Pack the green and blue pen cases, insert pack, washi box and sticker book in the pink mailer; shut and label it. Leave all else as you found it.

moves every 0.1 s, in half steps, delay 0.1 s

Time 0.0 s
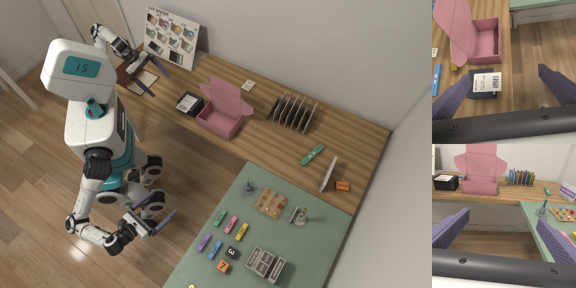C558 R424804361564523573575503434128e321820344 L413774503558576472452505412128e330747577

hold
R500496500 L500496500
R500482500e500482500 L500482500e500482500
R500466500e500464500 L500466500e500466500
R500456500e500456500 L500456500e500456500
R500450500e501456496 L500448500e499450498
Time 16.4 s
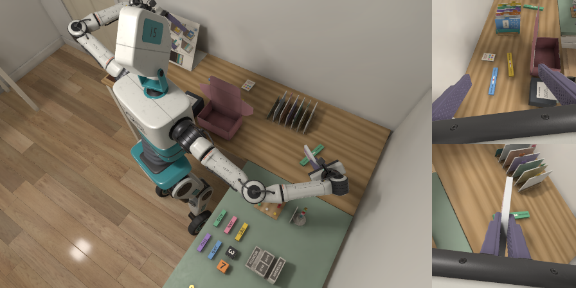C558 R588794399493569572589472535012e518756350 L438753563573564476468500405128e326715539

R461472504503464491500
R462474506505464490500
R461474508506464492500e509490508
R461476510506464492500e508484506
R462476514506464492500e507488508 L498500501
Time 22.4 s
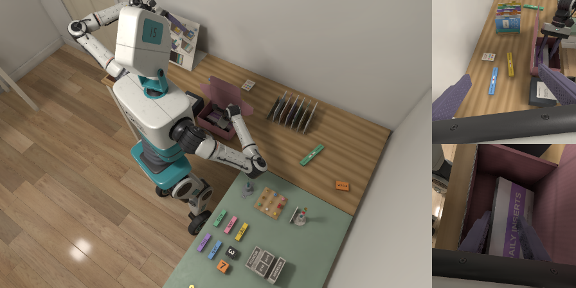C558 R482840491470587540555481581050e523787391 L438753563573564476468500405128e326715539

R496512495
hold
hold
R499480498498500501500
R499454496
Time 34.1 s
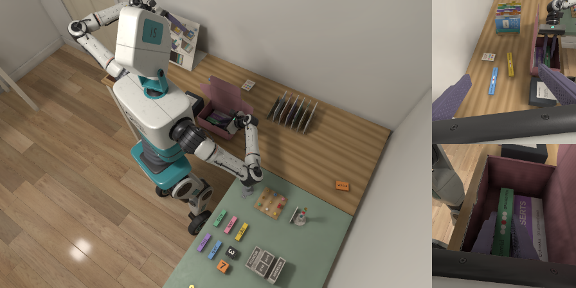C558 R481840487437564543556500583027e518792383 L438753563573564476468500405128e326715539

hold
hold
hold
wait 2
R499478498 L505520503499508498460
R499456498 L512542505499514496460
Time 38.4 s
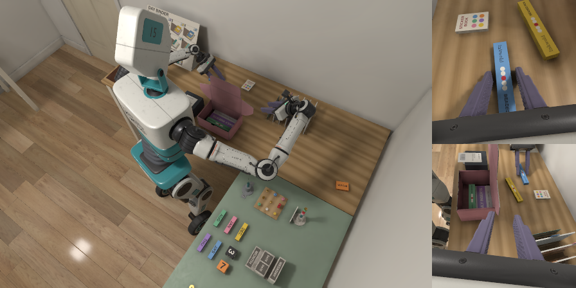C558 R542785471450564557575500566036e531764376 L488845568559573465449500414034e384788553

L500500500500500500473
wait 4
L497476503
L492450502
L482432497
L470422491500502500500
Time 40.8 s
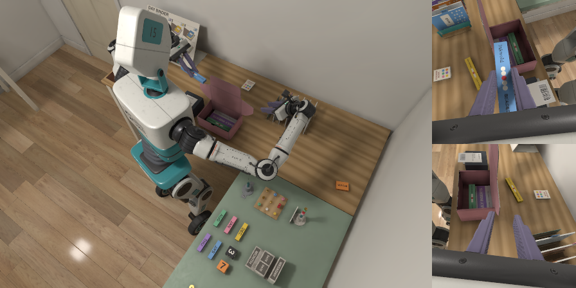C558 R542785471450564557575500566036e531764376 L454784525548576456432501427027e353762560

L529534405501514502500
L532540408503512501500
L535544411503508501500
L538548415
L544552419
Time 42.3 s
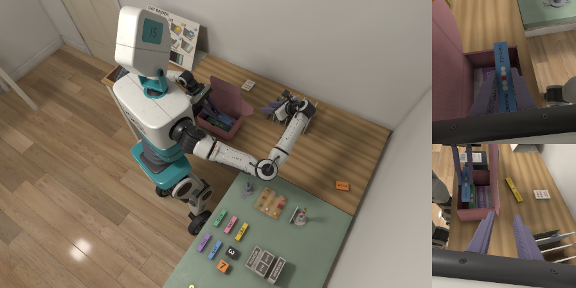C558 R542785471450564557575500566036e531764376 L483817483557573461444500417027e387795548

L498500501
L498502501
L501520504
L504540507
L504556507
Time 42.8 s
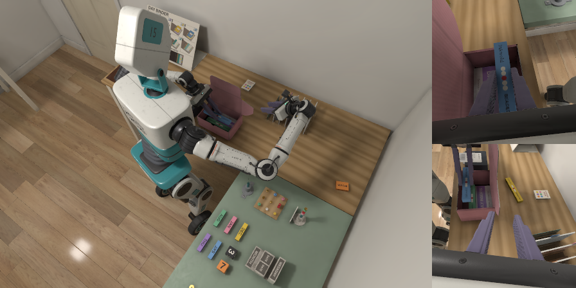C558 R542785471450564557575500566036e531764376 L484819483557573462444500417027e386795547

L504564507
L504556505
L503542503
L501530502
L500522500502500499510
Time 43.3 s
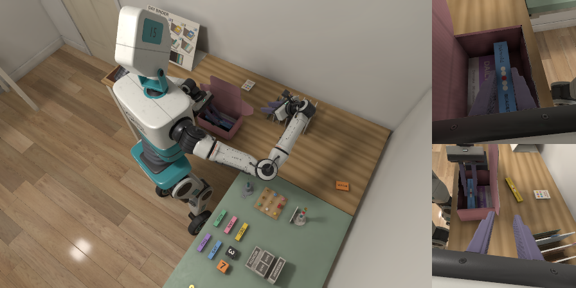C558 R542785471450564557575500566036e531764376 L485834484557573462444500417027e381798545

L500512500503500501509
L500504500
hold
hold
hold
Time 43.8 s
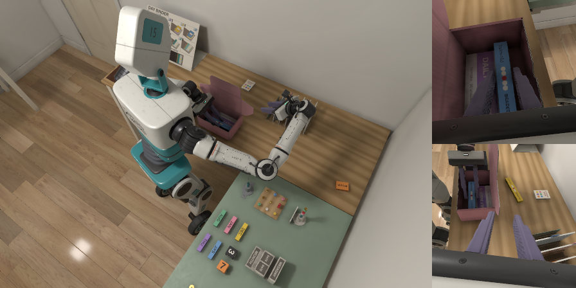C558 R542785471450564557575500566036e531764376 L485837484556574462444500417036e381799544

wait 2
L500476500
L499450498
L498430494
L496416489497502499510
L498404480497504497500
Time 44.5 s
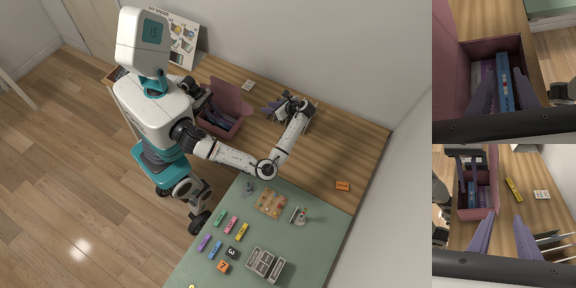C558 R542785471450564557575500566036e531764376 L484825484556573462444500417036e383797546

L500398475497506497521
L504394472496506495500
L507392475496504495519
L511392482496502495500
L514392491494498495514
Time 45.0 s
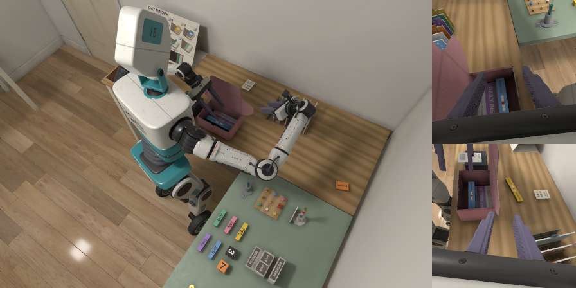C558 R542785471450564557575500566036e531764376 L485799478558570458441500419069e398791549

L521394506494492495500
L526400523497484497500
L533414544497474499500
L540432561497468499500
L540454573500464500500
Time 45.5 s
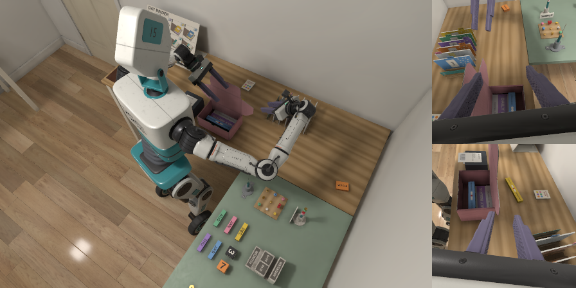C558 R542785471450564557575500566036e531764376 L492769484566567465454499411083e414776552

L537474578501462502500
L536488581501462502500
L534498582501462502500
L531510580501462504500
L531518580502462506500
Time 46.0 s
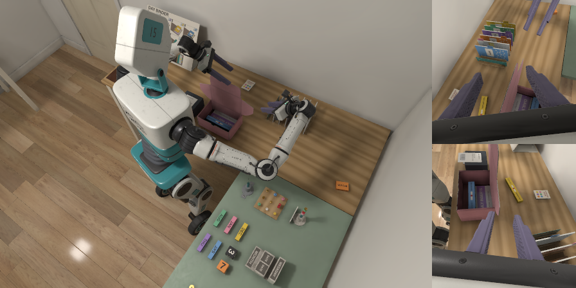C558 R542785471450564557575500566036e531764376 L502765505572568490488498401083e416769555

L533528578500464506500
L532536576498464507500
L532548574498464507500
L530554570499464509500
L532564568497464509500
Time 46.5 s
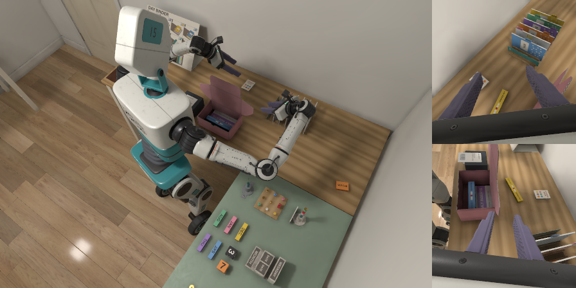C558 R542785471450565557575500566036e531764376 L511775527566574514523497403083e417768554

L531572566497464509500
L530580562495464510500
L529586560495466510500
L527592554493468513500
L528594550493470513500
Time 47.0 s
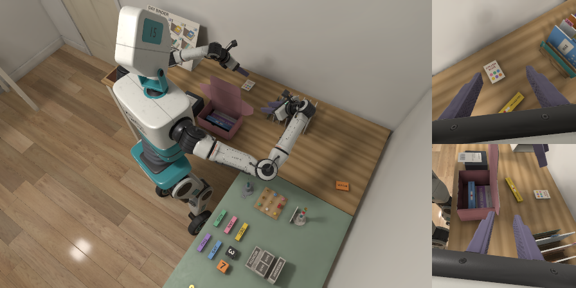C558 R542785471450565557575500566036e531764376 L519796545550581530555497416083e421772550

L527594546493470511500e527502479
L524596543493472511500
L525596540492474509500e535498472
L523592535494476508500e539492469
L519570526495482506500e535492470
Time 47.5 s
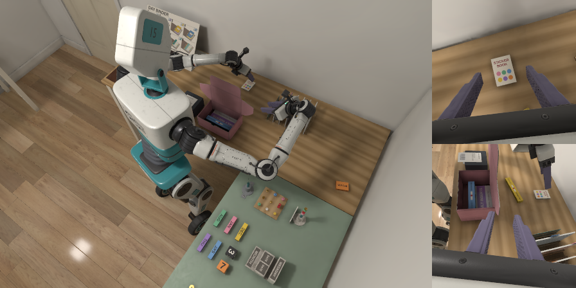C558 R542785471450565557575500566036e531764376 L526823557531588535576499435083e430773543

L511548515497488503500
L507524508498494501500
hold
hold
hold
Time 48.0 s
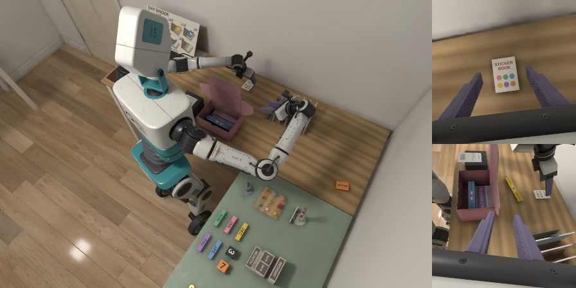C558 R542785471450564557575500566036e531764376 L528832561526590536581500441083e436772537

L504522505
L509544510
L509550510
L509544508e514498485
L506536506500500500500
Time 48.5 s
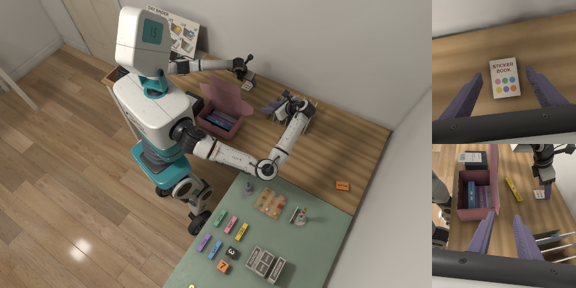C558 R542785471450564557575500566036e531764376 L530841563526590536581500441083e437773534

L504524507
L501514502
L500504500
hold
L500500500500500500460
L500500500500500500460
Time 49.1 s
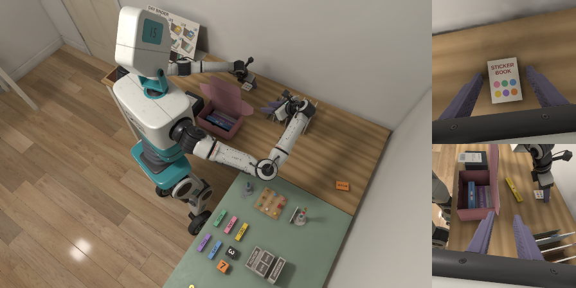C558 R542785471450564557575500566036e531764376 L530845564526590536581500441083e439773532

L500500500500500500460
hold
L500500500500500500460
L500500500500500500490
L500500500500500500490
L500500500500500500490
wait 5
L499476498
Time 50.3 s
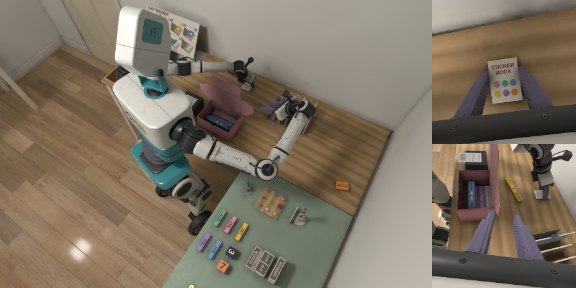C558 R542785471450564557575500566036e531764376 L531845564526590536581500441055e439773532

L498452494
L497432484500506500500
L495422472500512500500
L493416458500520500500
L490414447500524500500
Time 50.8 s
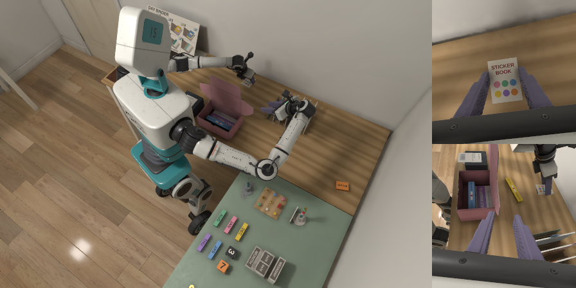C558 R542785471450564557575500566036e531764376 L530832560528589535578500437055e436770538

L490412440498528501500
L490412440499528503500
L490412440501528502500
L489412438500530500500
L487412437500530500500
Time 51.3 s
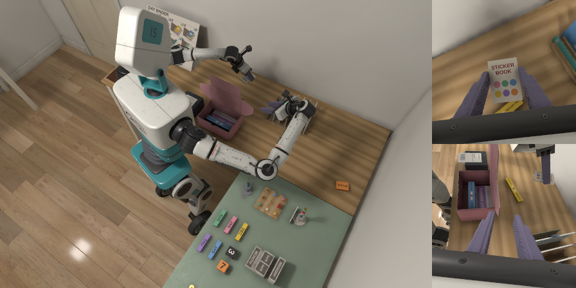C558 R542785471449564557575500566036e531764376 L527807544536589527559500420055e432763546

L486414435500530500500
L483416434498530501500
L481418433498530501500
L480420431500530500500
L477422427500530500500
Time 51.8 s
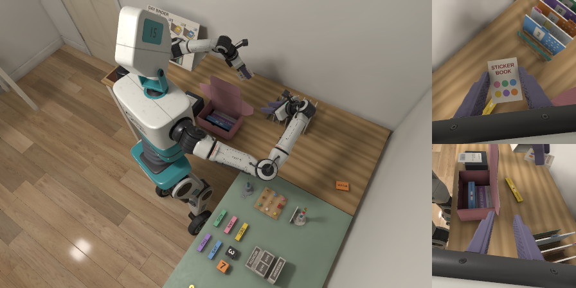C558 R542785471449564557575500566036e531764376 L523784527543589516534500406055e432754548

L472424425499530498500
L468432424499530498500e504450501
Re499498498 L460442420500528500500e499442503
L451454419500526500500e498448501
L443476419499524498500e490462507
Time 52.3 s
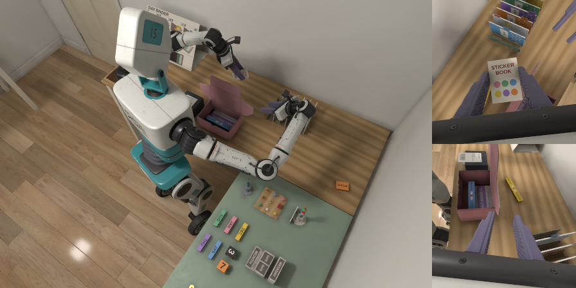C558 R542785471449564557575500566036e531764376 L514764506547588504507500400055e434742547

L436504424498520501500e487476511
L435532432498518501500e490506509
L436556443498518501500
L443576457499520503500
L452588469499520504500
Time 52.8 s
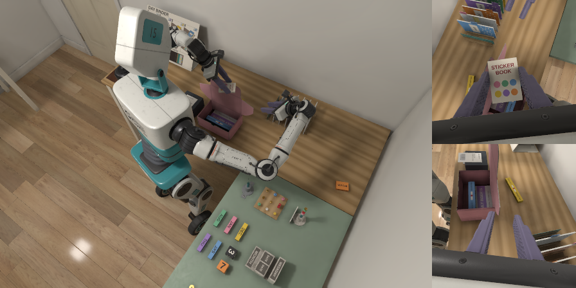C558 R542785471450564557575500566036e531764376 L497768486548587494487501401055e431739550

L462598480499520504500
L470602491501522502500
L475604500501522502500
L481604506501520504500
L487602511501520504500
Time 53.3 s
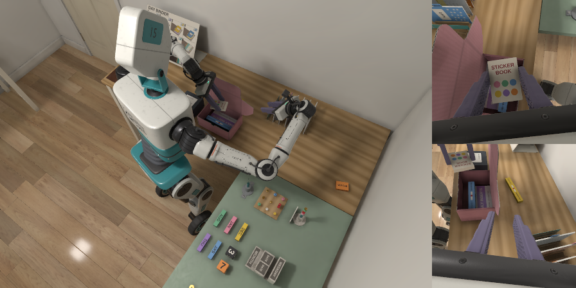C558 R542785471450564557575500566036e531764376 L487794481544589485467501405055e423757554

L489596512501518504500
L491574511501514502500
L495550510501510502500
L497524505
hold
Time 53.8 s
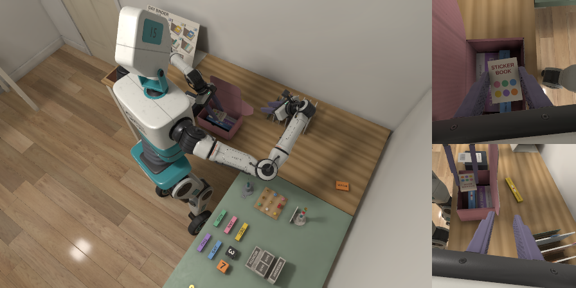C558 R542785471450564557575500566036e531764376 L484817484539590480453500412055e413768557

L500500500
hold
L502502499
L503516503
L504532507
L502544508
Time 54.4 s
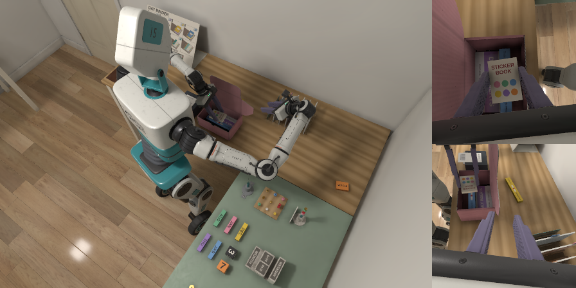C558 R542785471450564557575500566036e531764376 L484820484538590480453500412055e412769557

L502552508
L504544505
L501532502
L501524502
L498518501500500500510
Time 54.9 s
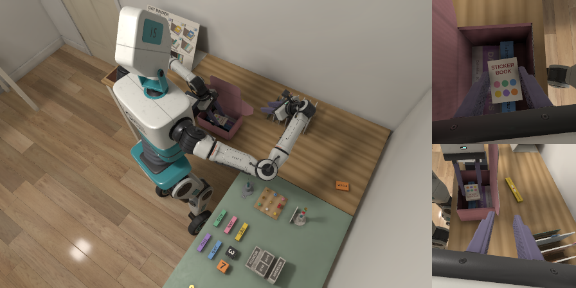C558 R542785471450564557575500566036e531764376 L485831486538590480453500412055e409775556

L500510500500500500509
hold
hold
hold
hold
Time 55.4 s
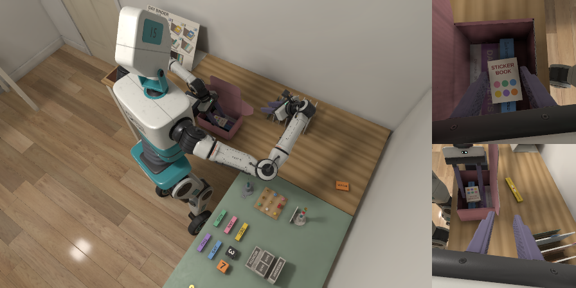C558 R542785471450564557575500566036e531764376 L485834486538590480453500412064e409776555

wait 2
R522502495500510500503 L500478500
R544502488500522500508 L497456499
R562502483500530500500 L498436492499502498500e513468508
R574504481500536500512 L496422487497502497500e514462510
R578506480500538500500 L498410480493504492500
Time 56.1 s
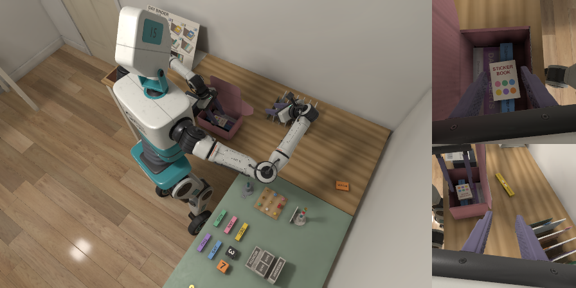C558 R550786469458565564584500555044e530763372 L485825485539590479453500412064e410772556

R577506478502538499506 L502402474491504486500
R577506478502538499500 L503398476490506482500
R576506476500538500505 L502398479488508483500
R576508476500538500500 L499396484488508483500
R578510474499538498505 L499394490488508481500
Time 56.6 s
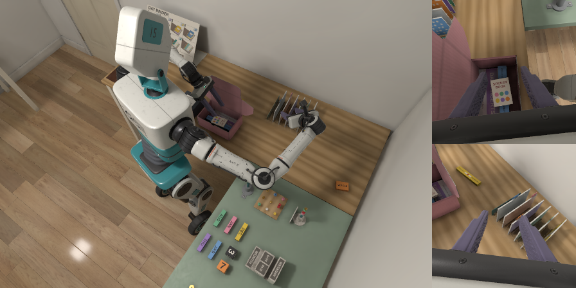C558 R572787462483564575598500521060e527760364 L485798479549582470448500414064e411763559

R577514472499538498500 L496396501488508481500
R575516470502538499505 L492400513488508483500
R576518468500538500500 L486410536489508485500e438474524
R577520465500538500500 L480424557489506487500
R574524462500538500500 L475448575493506490500
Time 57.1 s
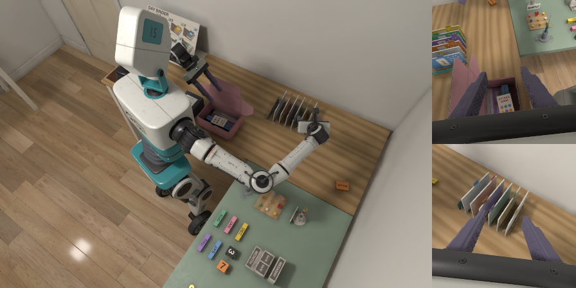C558 R593791454511564576599500485070e525759360 L483770482559569458442500418064e401755565

R573530458499538498500 L473472588496506495500
R574538454501538497500 L474492596497504499500
R572546448502540499500 L472506599499504498500
R564552442500538500500 L474516598500504500500
R554556439500538500500 L474520596501506502500
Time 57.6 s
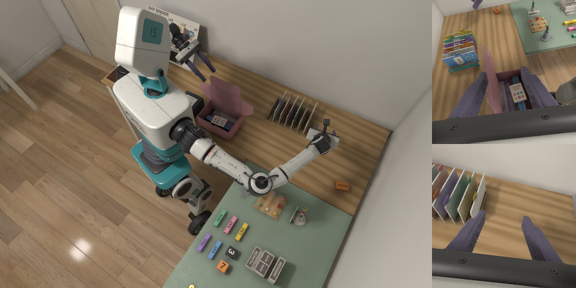C558 R614801442538563568587501451070e524759358 L475762506561563452438500421064e375756567

R544552440500538500500 L476524596500506500500
R536546441498538501500 L477530595500506500500
R528538443499538503500 L477536593503508501500
R523536445499538503500 L478538591503510501500
R519534446497538505500 L478542591503510501500
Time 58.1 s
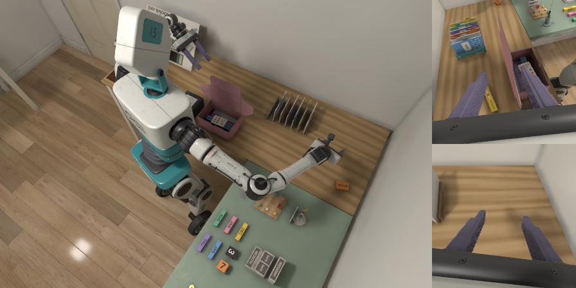C558 R625814426559564550564501423070e522759355 L468770533558563449434500425064e361758564

R515530447497538505500 L479546588501510502500
R513526448499538504500 L481548586501510502500
R510528446499538504500 L483550579503510501500
R507526448497538505500 L488540561503508501500
R505524448497538505500 L492528540503504501500
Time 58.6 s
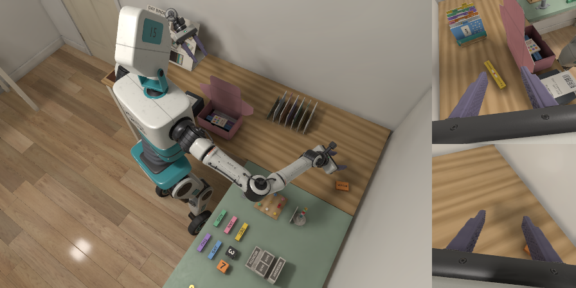C558 R629823411569567526533502406070e521759354 L462782557552563443426500432064e363761564

R503522449499540504500 L496514520
R501522449499540504500
R498522448498538507500
R499522450498536507500
R499516456499532504500
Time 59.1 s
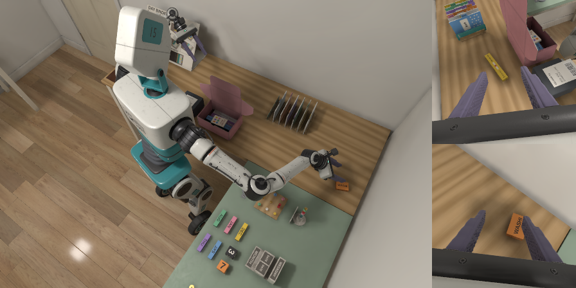C558 R630829397570571499497501400070e522763357 L461786562551564443425500434064e364762564

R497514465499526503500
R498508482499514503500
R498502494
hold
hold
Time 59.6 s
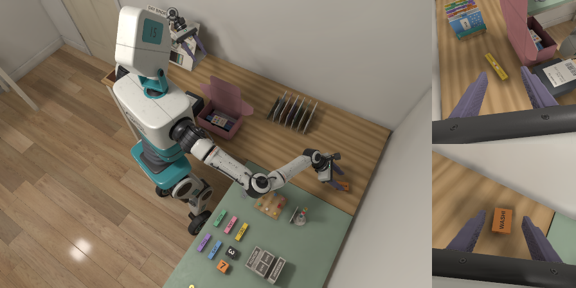C558 R630832389567573485478500402070e523766360 L461786562551564443425500434064e364762564

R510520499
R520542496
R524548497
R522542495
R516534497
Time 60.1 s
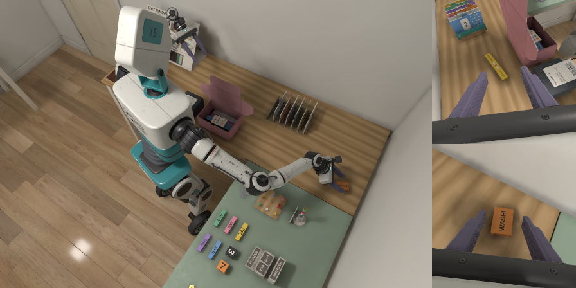C558 R633839388566573485478500402070e524770365 L461786562551564443425500434064e364762564

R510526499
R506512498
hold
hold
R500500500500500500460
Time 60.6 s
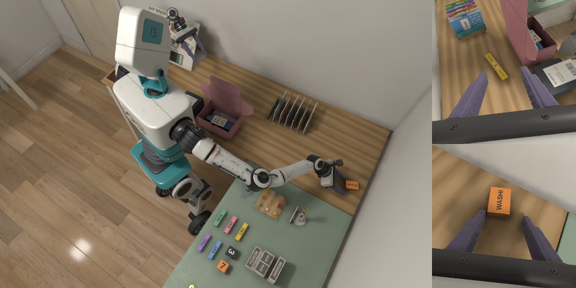C558 R636845388567573485478500402070e525774369 L461786562551564443425500434064e364762564

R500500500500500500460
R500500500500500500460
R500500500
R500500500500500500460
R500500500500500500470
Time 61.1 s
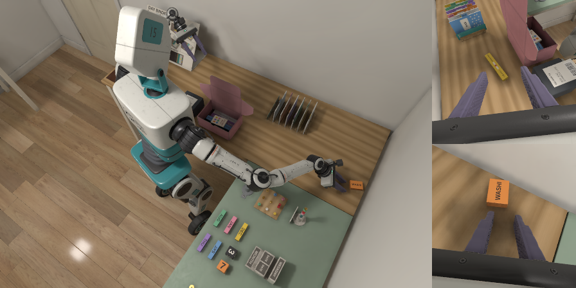C558 R636845388567573485478500402030e525774369 L461786562551564443425500434064e364762564

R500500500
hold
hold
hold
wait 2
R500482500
